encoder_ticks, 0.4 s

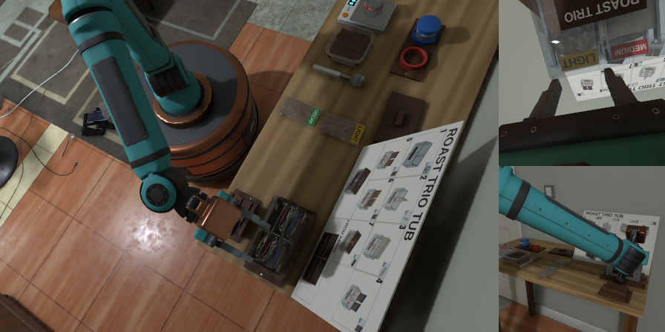R joints 8 5 115 98 40 -115, 836 39 918, 79 52 -32, -55 83 0, 66. Camera 984 97 1640, -39 1 -92, 45 87 -18
2142,2101,3356,3161,2500,735,66

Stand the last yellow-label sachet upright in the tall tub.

2083,2054,3336,2902,2429,1005,66
